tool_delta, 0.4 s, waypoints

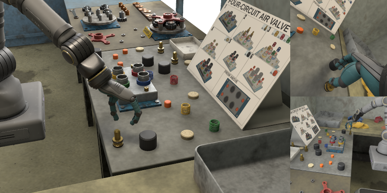R -65 490 759, 0 100 0, 95 0 -31, 35, tips 13 16 105, 20 64 105, 5 63 105. Base. Camera 562, -1 49 87, 100 2 0

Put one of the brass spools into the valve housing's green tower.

R473488500500500514500t500499500i500500500m500500500 B500499500
